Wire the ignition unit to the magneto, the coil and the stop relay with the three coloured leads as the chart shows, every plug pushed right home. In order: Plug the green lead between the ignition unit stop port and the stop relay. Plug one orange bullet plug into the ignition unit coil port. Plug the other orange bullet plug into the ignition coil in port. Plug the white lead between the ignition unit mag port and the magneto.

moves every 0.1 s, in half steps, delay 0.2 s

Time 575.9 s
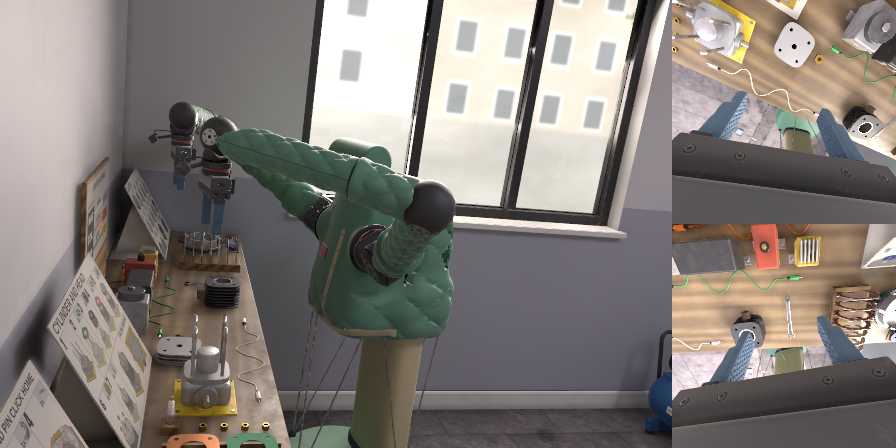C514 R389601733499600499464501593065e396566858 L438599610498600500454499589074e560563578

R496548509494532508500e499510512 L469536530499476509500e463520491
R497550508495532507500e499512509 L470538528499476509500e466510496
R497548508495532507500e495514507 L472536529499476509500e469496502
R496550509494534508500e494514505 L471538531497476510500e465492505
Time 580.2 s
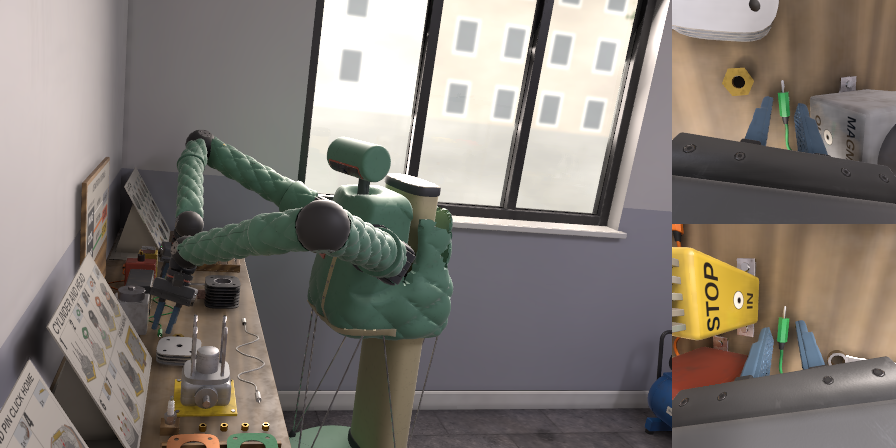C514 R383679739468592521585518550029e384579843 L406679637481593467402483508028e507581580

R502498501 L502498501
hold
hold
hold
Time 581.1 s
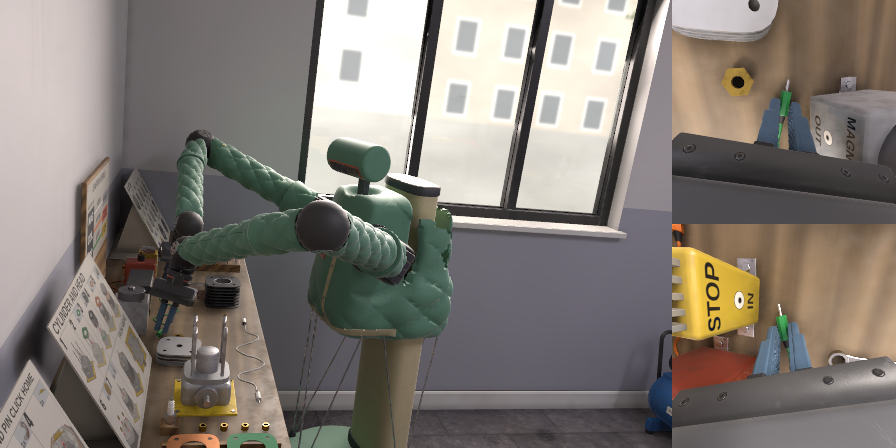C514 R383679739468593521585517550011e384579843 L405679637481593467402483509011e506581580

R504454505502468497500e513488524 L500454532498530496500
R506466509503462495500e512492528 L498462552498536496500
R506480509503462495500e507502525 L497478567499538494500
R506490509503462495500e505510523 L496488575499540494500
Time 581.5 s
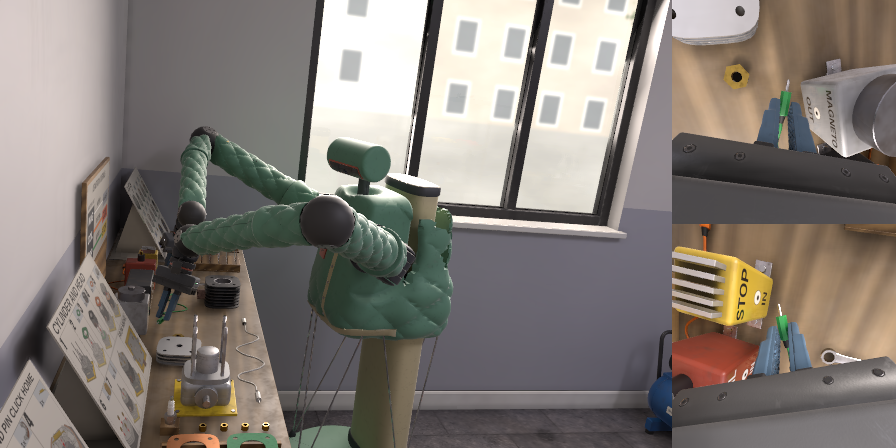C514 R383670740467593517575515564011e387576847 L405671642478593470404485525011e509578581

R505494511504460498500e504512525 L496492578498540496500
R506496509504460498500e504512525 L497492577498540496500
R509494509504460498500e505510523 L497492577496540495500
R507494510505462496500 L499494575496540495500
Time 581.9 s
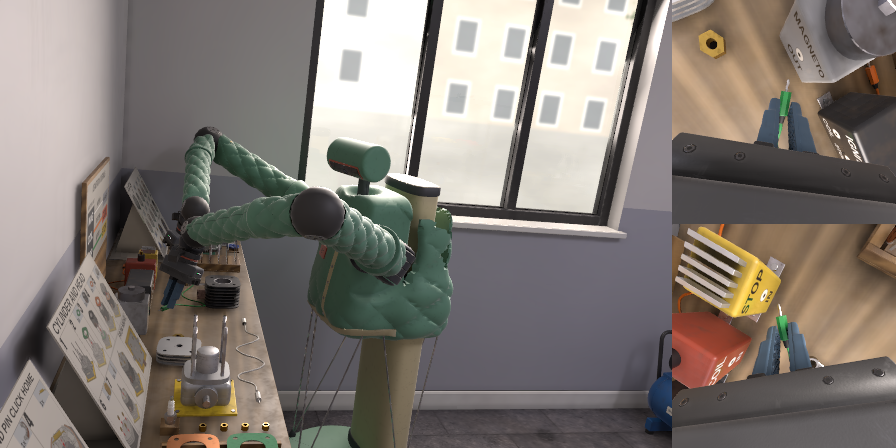C514 R384669742466593510554511583011e389577854 L404669657473593476415489551011e503575585

R506494509505462496500 L499494575498540496500e456494528
R507496507506462499500 L497494574498540496500
R509496509506460499500 L495494573497538498500
R507498507506460499500 L490498566497538498500
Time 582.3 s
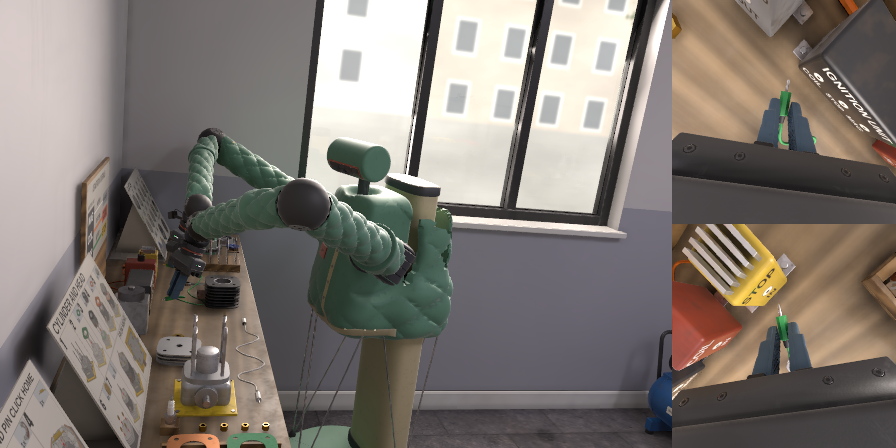C514 R385668743466594503529507596011e391578860 L403668673470594482433493574011e495572590

R500498507504462501500e506512519 L486502551497538498500
R495500504504462501500 L481506533497540498500
R493502500506462499500 L479508519496540499500e477514508
R494504498504468501500 L485506507496532499500
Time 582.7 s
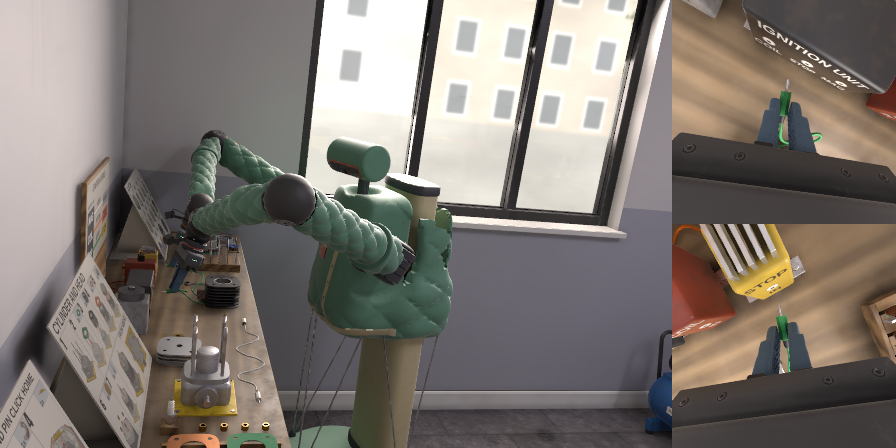C514 R385669745466594497500503600011e393580866 L400668686468594488457497590011e486572596

R497502498503476502500 L490502500497524500500
R498500499502488501500
L501498498500504500500
R503496500
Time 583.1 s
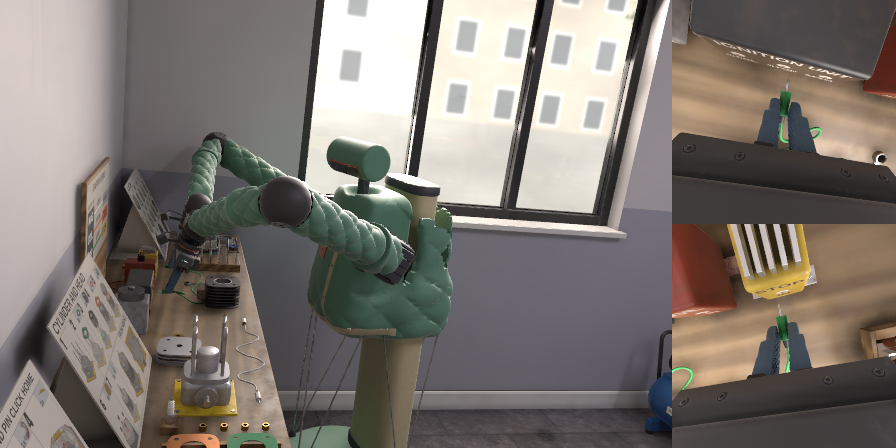C514 R383670745467594493479500598011e394582870 L396670688466594492477500597011e484573596

hold
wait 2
L504498498
hold
R504496498
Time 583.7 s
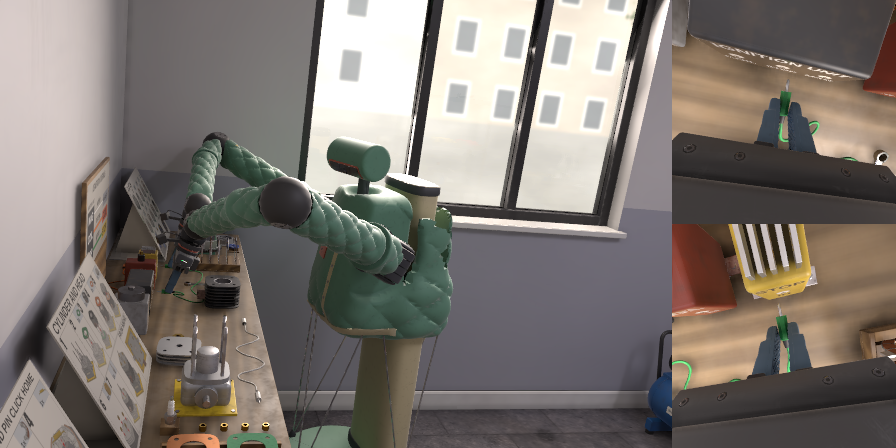C514 R383670745467594493478500598011e394583870 L396670688467594493478500598011e484574596

hold
hold
hold
R497498505 L500496493500500497500
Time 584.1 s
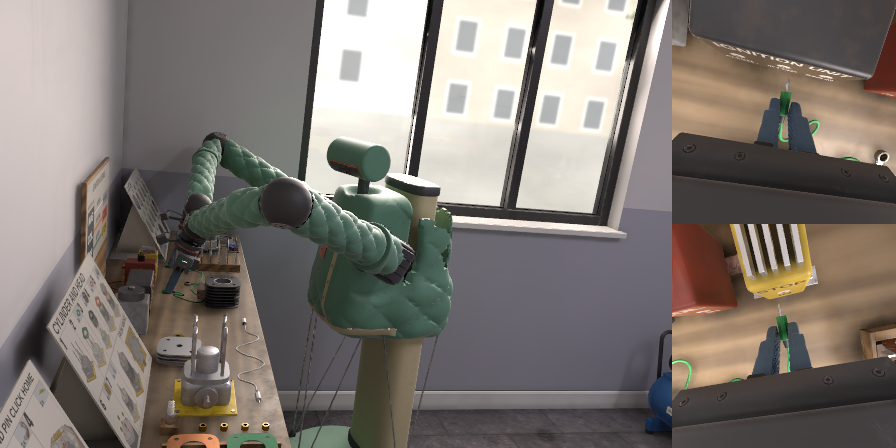C514 R383670745467594493478500598011e394583870 L397670688467594493478500598011e485574596

R491498509500498500500 L498496486501500496500
R489498509 L495496487501500496500
R491498506 L494496491
R490498500 L492496494501500498500
R488496496 L489498495
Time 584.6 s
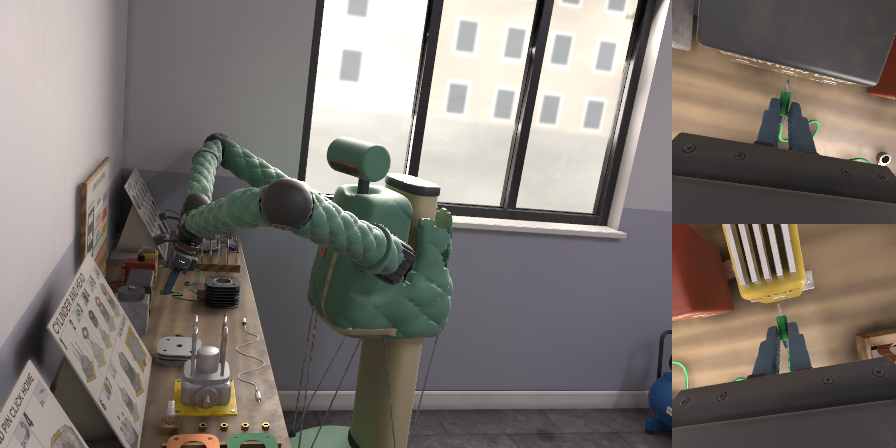C514 R382670746467594492478500597011e395584872 L396670686469595493478500598011e485574595

R486496495 L486498492
R483496496e495496487 L484498491
R479496495 L480496491
R477496494 L480498491
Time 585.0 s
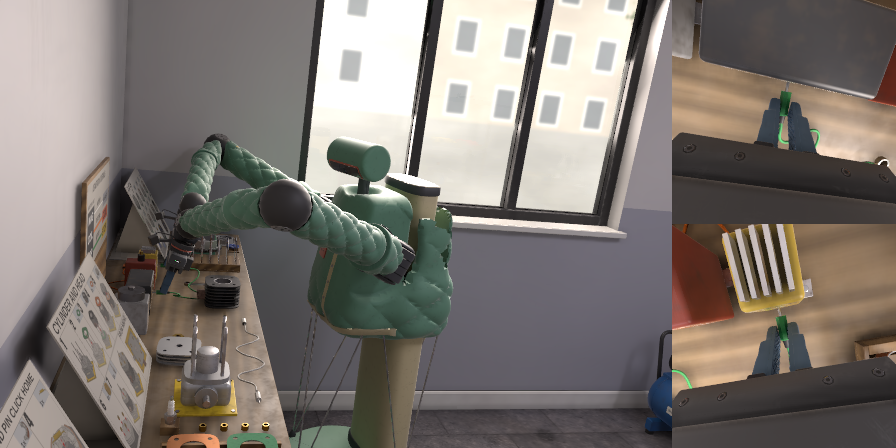C514 R379670746467594492478500597011e395584872 L393670684470595493478500598011e484575595

R480498493500500503500 L482498495
R488498496
L486498495
hold
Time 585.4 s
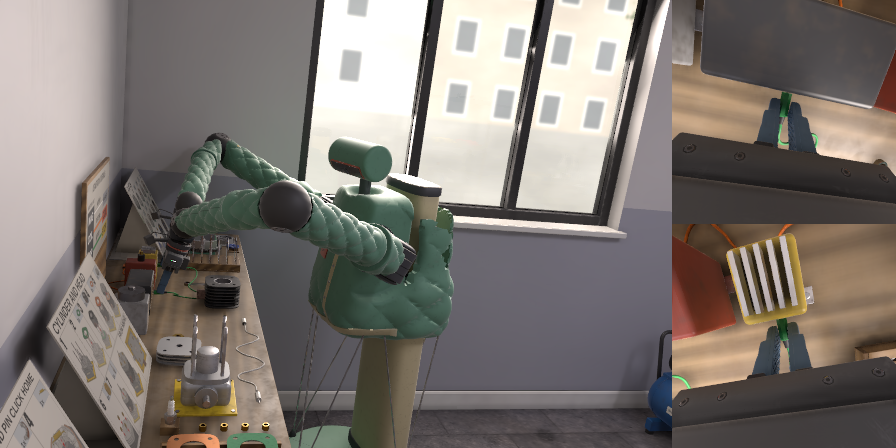C514 R377670746469595493477500597011e395584871 L391669684472596494478500598011e483576596

hold
R497498498 L500496497
R503498500 L504496498
L506496499
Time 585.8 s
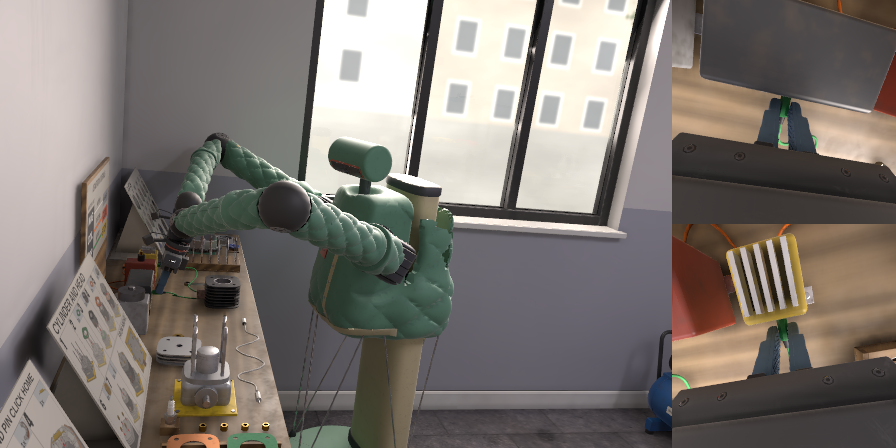C514 R377670746469595493477500597011e395584871 L391670684471596494478500598011e483576596

hold
R503496500
hold
R503496500499500502517 L504496498499500502517
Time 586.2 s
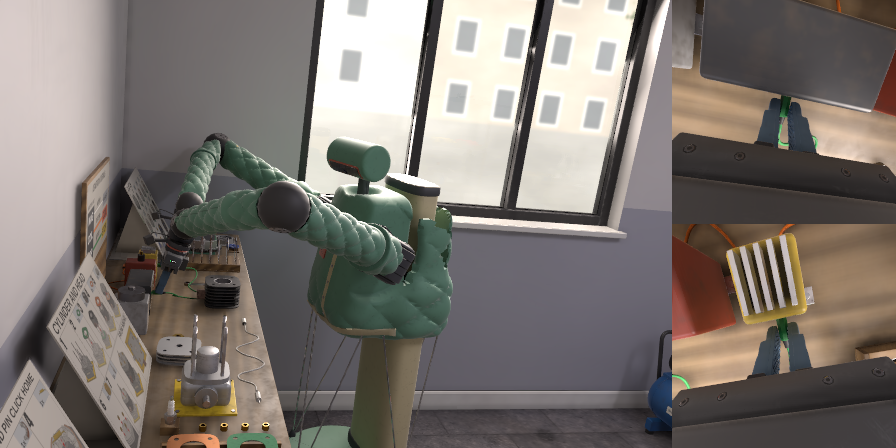C514 R377670746468594492477500597011e395584871 L391670684470595493478500598011e484576595

hold
R503496500502500501500
hold
R504494498 L503496500e493500507
R507480500500502500500 L506484502
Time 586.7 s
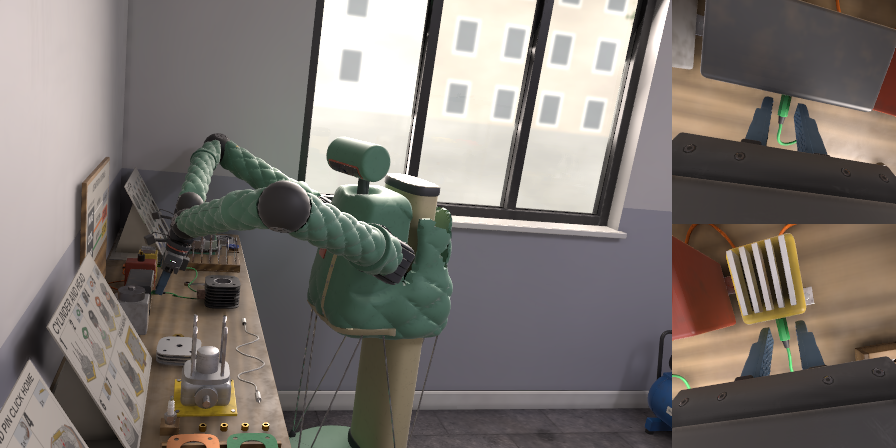C514 R377670746467594492477500597028e395584871 L391669683469595493478500598028e484576595

R510462503500508500500 L510468500
R507440507500520500500e507472493 L518452488
R500428510500532500500e509464491 L526448474
R489424512500536500500e509468491 L531456456
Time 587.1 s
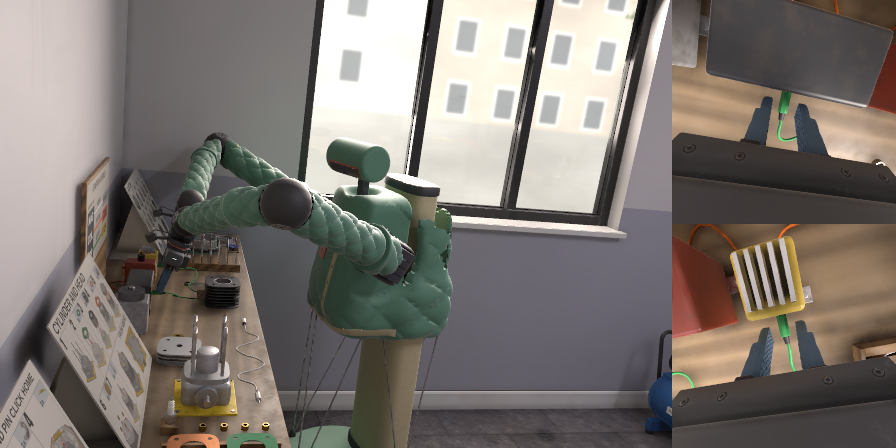C514 R377666746467594493480500598028e396583872 L391667684469595493478500598028e486573596

R477426515500538500500e510472493 L533468443
R467440519502540501500 L534482438
R463452521502540501500 L533484435
R462470519500540500500 L533486435e556514466
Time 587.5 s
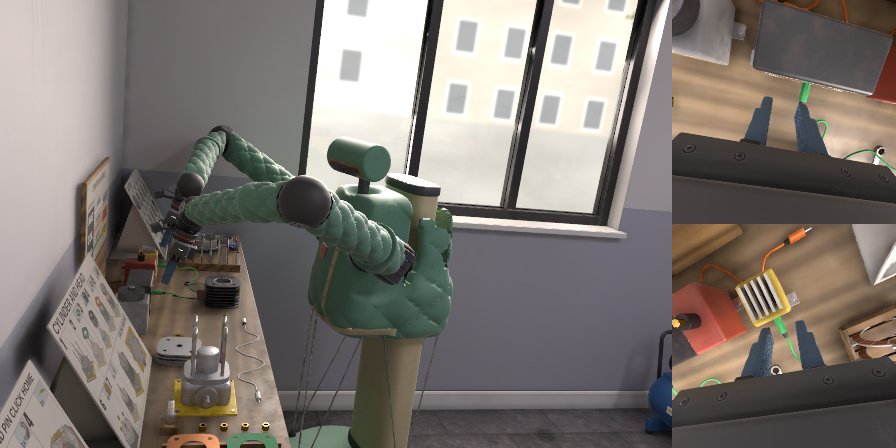C514 R375652749467594501504500600028e399575872 L397658676469595493478500598028e497571590

R460484518500540500500 L534486438e556512469
R456492518502540501500 L535484437e559516468
R454498517502538501500 L535484437e558520470
R452512515502538501500 L534486438e557522472
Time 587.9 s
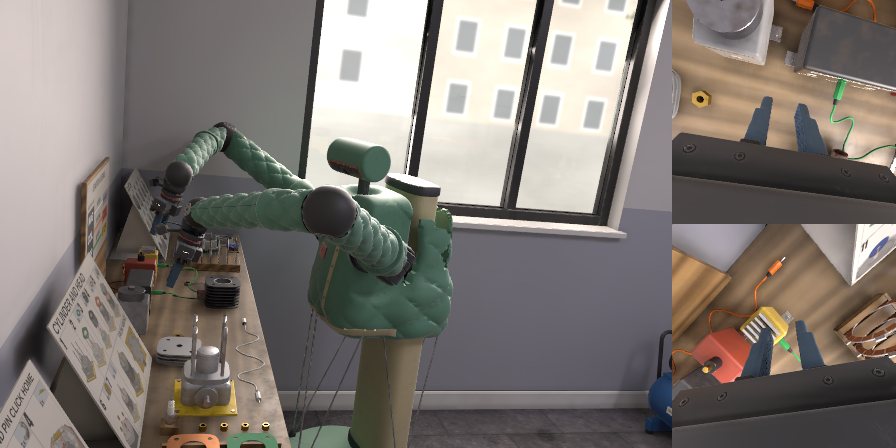C514 R366645753469594511533500594028e400572871 L404655662469595493478500598028e511573582

R450526516499540502500 L535486437e558524473
R447540516499538502500 L535486437e556526476
R445548515502538501500 L534486438e558524477
R452556513502538501500e461546468 L534486438e555524480
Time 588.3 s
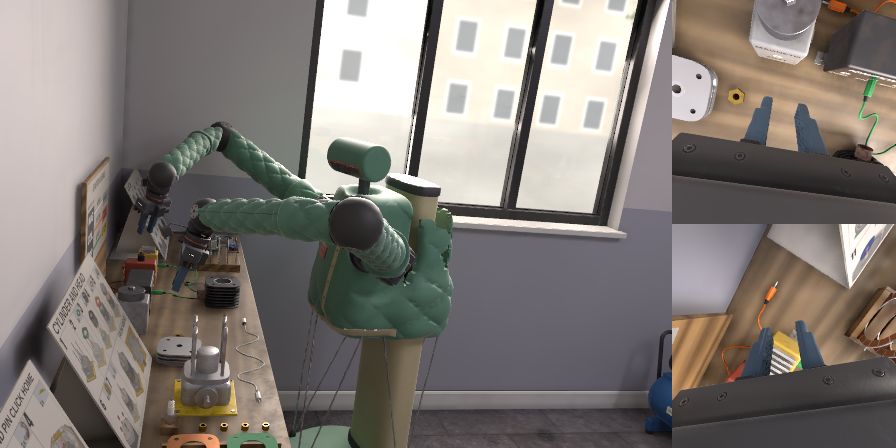C514 R356648756473594520559500581028e398572867 L411653649469595493478500598028e526577575

R457554509500540500500e461556472 L534486438e554524482
R465556507500540500500 L529486445e548524485
R476546503499538502500 L525486454e537520489
R488532499499530502500 L519490467
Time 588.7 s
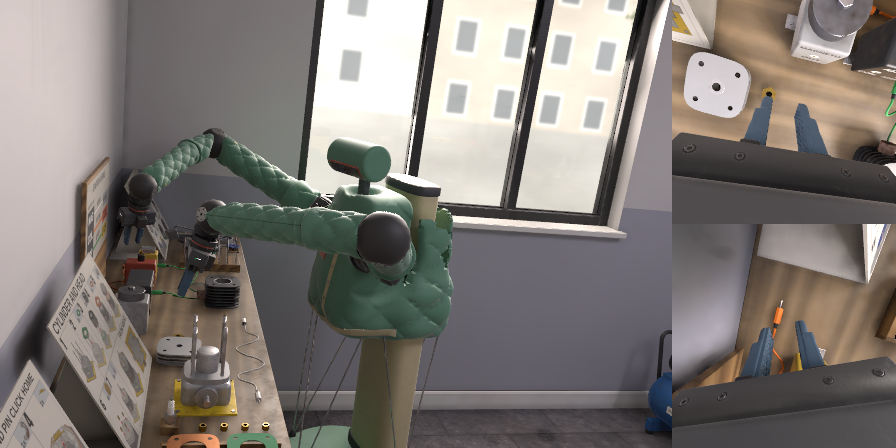C514 R345659759480594527579499561028e392580863 L418651635469595493478500598028e540582571

R494518501500522500500 L513494482
R499506502502512501500 L507496493
hold
R502498501
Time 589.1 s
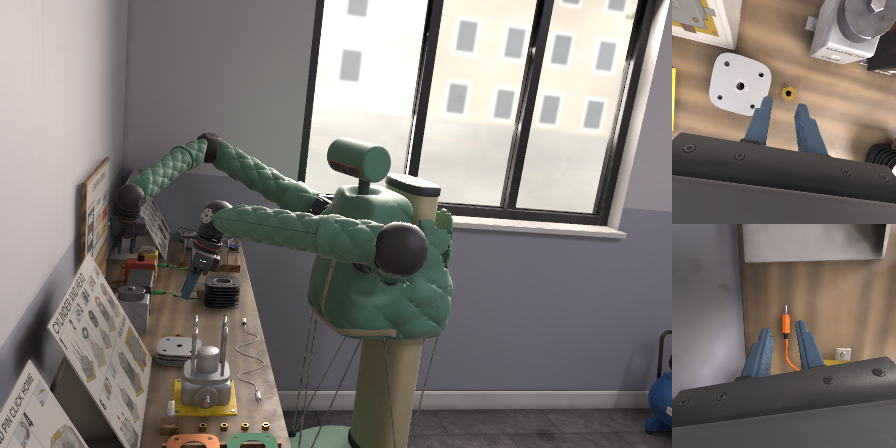C514 R341667759487594531591499541028e388583858 L422649628469595493478500598028e548586569

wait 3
R500498503 L500498503
R501498506 L499496504
hold
R500498503
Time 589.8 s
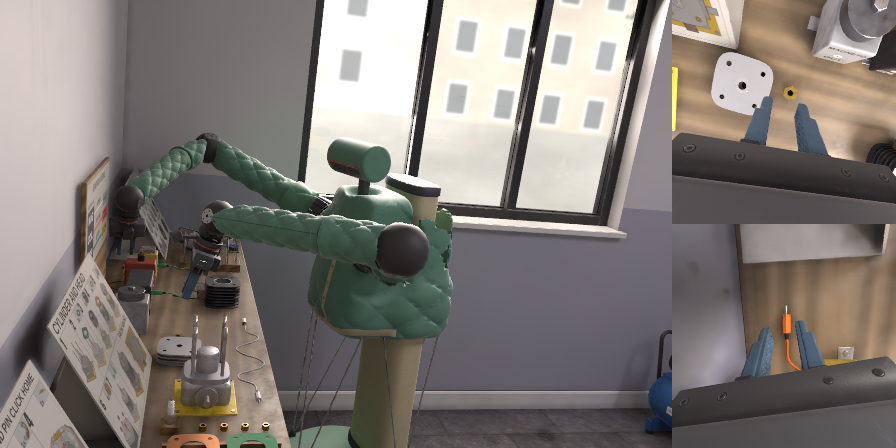C514 R341668759487594532592500539028e388583858 L422649627469595493478500598028e549586569

hold
L502498501
R502508501
R503526502498502499500
R503544502498504499500
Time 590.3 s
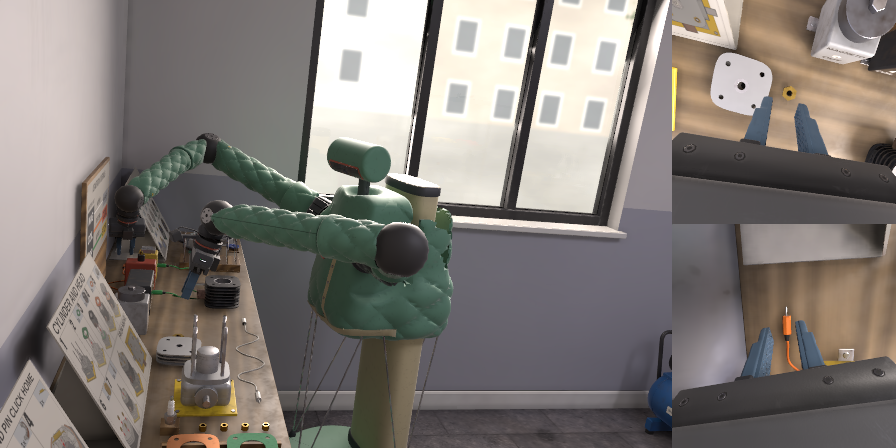C514 R341668759487594532592500539028e388583858 L422649628469595493478500598028e548586569

R503550502499504502500
R502542501499504502500
R502526501e488510482
R502510501500502500500
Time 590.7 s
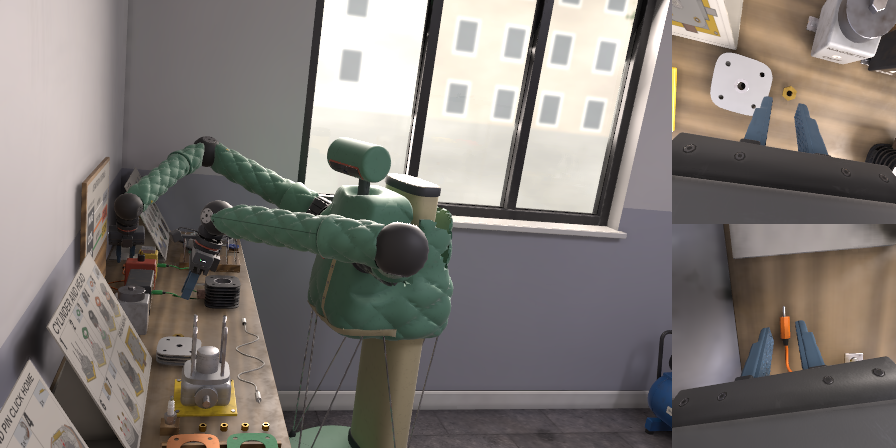C514 R341676759488594532593500537028e387587857 L422649628469595493478500598028e548586569

hold
hold
R502498501
hold
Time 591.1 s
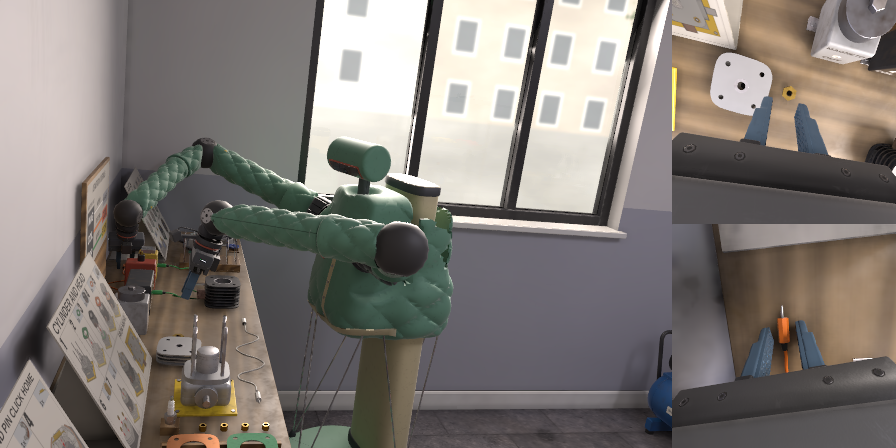C514 R341680759488594532593500536028e386588856 L422649628469595493478500598028e548585569

R502498501499500502472
hold
hold
hold
R502490501
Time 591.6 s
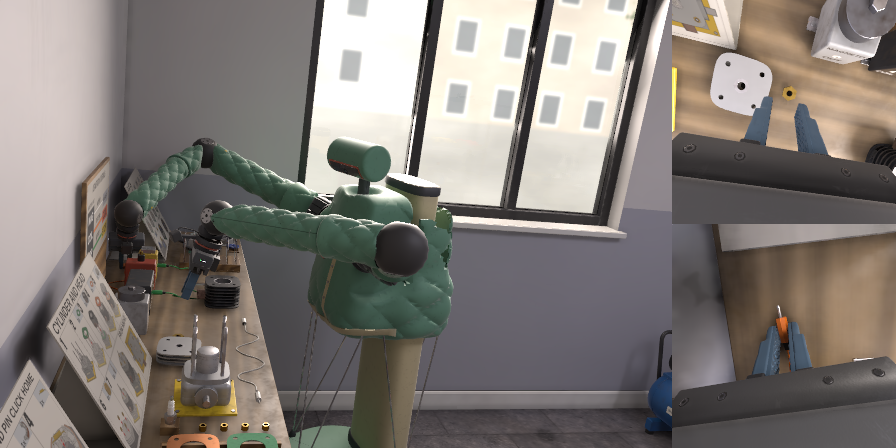C514 R341680759487594531593501536012e386588857 L422649628469595493478500598028e548585569

R502478501
R503456500
R502432497500498500500
R504410491503496500500
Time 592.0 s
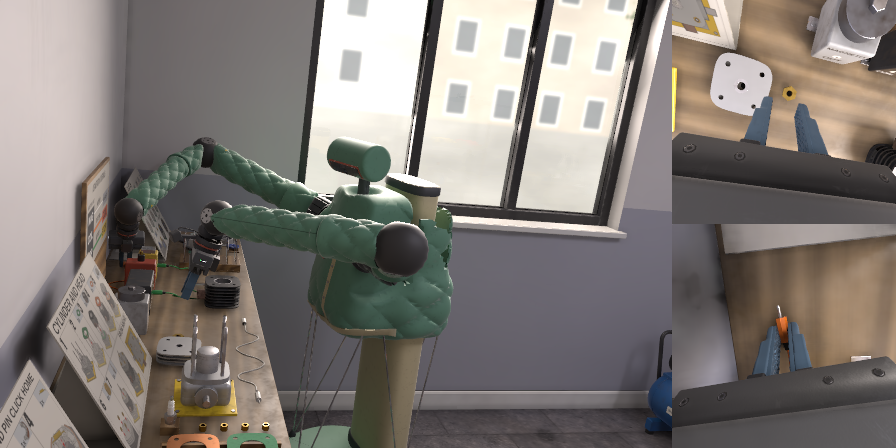C514 R341678759488594531593500536011e386588857 L422649628469595493478500598028e548585569

R507400483503494500500e507458476
R508392471503490502500e506452467
R508394464505486503500e503454461
R511396456506484502500e502454452
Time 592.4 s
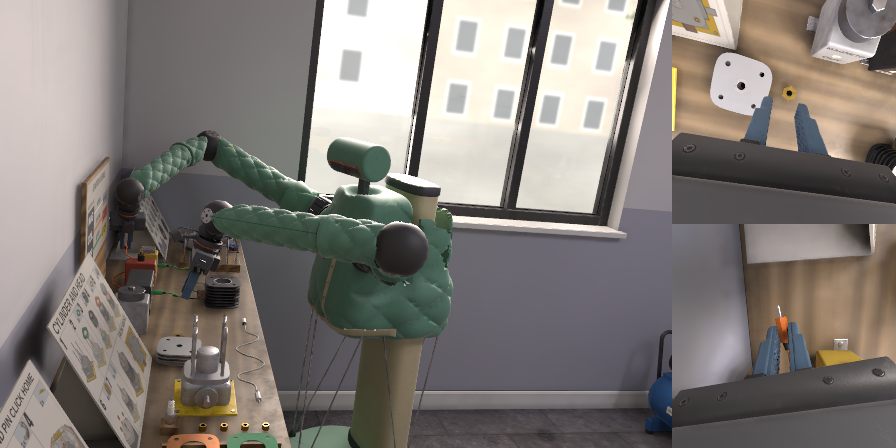C514 R342659756486594532592500539011e389581857 L422649628469595493478500598028e548586569

R512402452506482502500e501456447
R514406446507480505500e501456440
R514408439507476505500e502454435
R516414436507474505500
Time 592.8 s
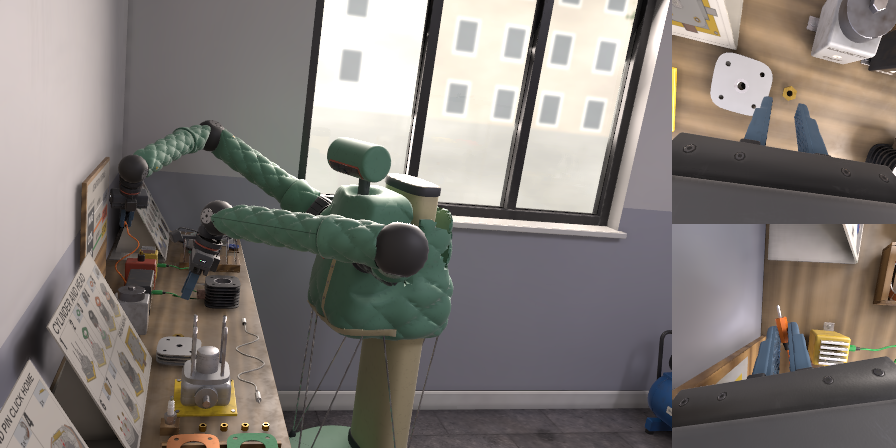C514 R344638746480592534586500551011e391570850 L422649628469595493478500598028e548586569

R518416429508474506500
R518422427507472507500
R518424422507470507500e505462423
R519428421507470507500e508462423
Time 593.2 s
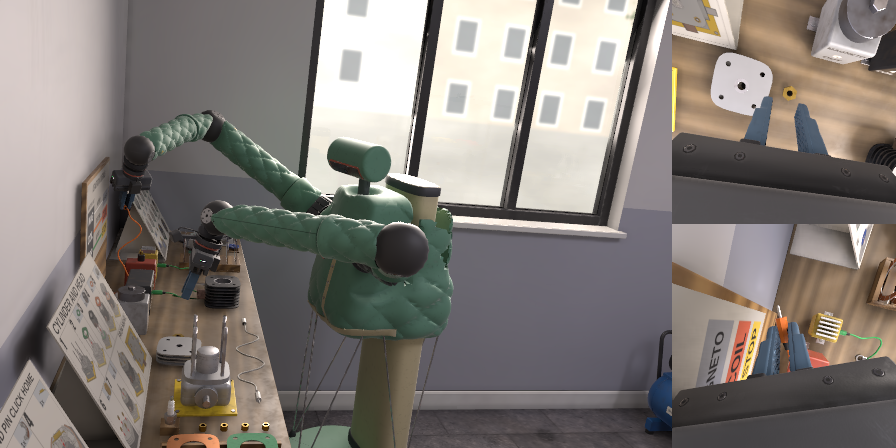C514 R347620732470589534575500566011e393560838 L422649628469595493478500598028e548585569

R520430416507468510500e509466421
R520430416506468512500e510470424
R519430418505468511500e512472428
R518428422506470509500
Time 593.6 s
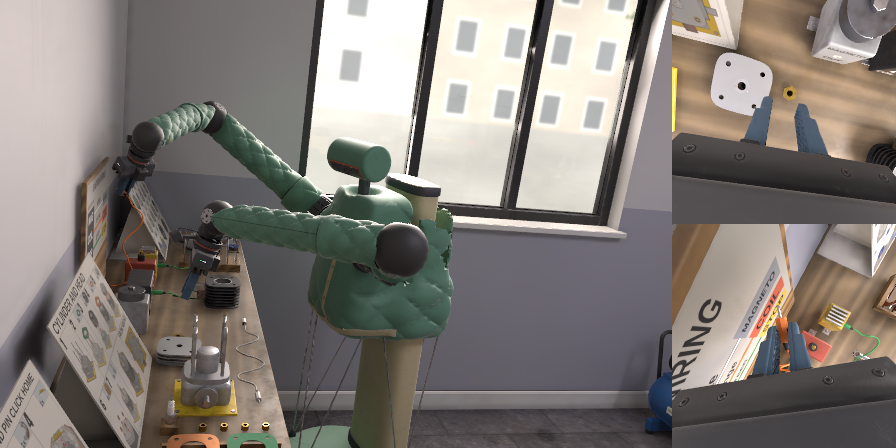C514 R351605714457585531558500581011e395551824 L422649628469595493478500598028e548585569

R517422424503470510500
R516420428503472510500
R516416433503474510500
R512412438503476510500e522476445
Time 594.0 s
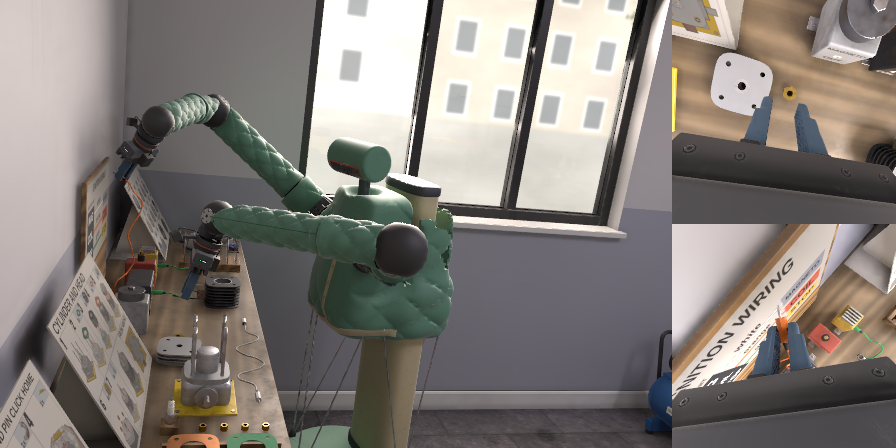C514 R355590696446581523539500592011e400544812 L422649628469595493478500598028e548585569

R512406442501476508500e524476448
R511404449500478507500e522478452
R508400454500480507500
R506396460500484507500
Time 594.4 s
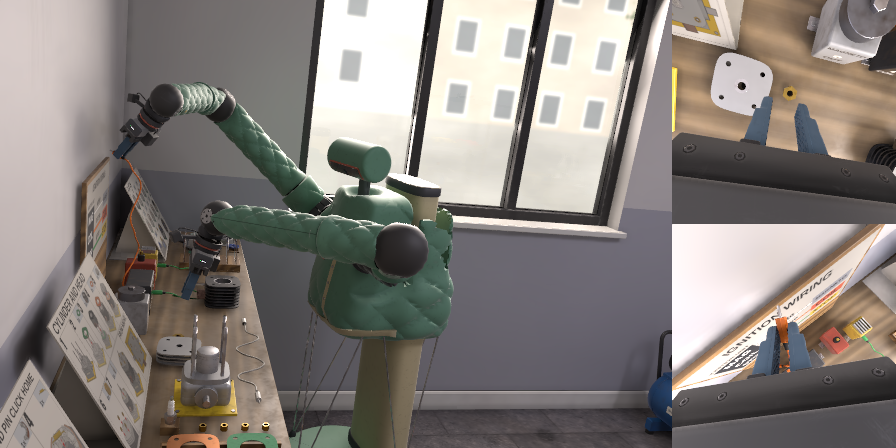C514 R358571683438577514522500598011e405538802 L422649628469595493478500598028e548585569

R504392466501488506500
R503394475499490504500
R501392481499492504500
R500402490499494504500
